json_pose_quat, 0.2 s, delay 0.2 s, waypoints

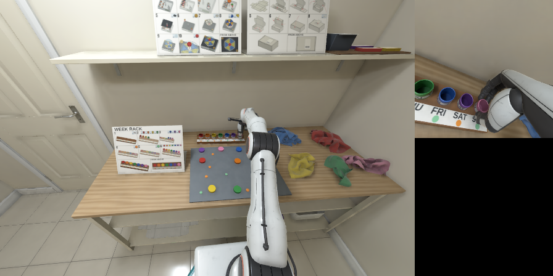R 894 -195 49, 0 0 -100, 94 -33 1, 29, tips 21 40 176, 33 91 178, 8 91 177, -15 61 79, -31 59 72. Base. Camera 28 148 736, 77 -7 -63, -9 -100 0
{"arm": {"position": [0.894, -0.195, 0.049], "rotation": [0.003, 0.816, 0.578, 0.001], "gripper": 0.029, "thumb": [0.021, 0.040, 0.176], "index": [0.033, 0.091, 0.178], "middle": [0.008, 0.091, 0.177], "ring": [-0.015, 0.061, 0.079], "little": [-0.031, 0.059, 0.072]}, "base": [0.000, 0.000, 0.000]}

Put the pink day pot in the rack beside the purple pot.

{"arm": {"position": [0.894, -0.195, 0.050], "rotation": [0.002, 0.819, 0.573, 0.001], "gripper": 0.031, "thumb": [0.021, 0.039, 0.176], "index": [0.034, 0.092, 0.178], "middle": [0.008, 0.092, 0.177], "ring": [-0.014, 0.061, 0.079], "little": [-0.030, 0.059, 0.072]}, "base": [0.000, 0.000, -0.001]}
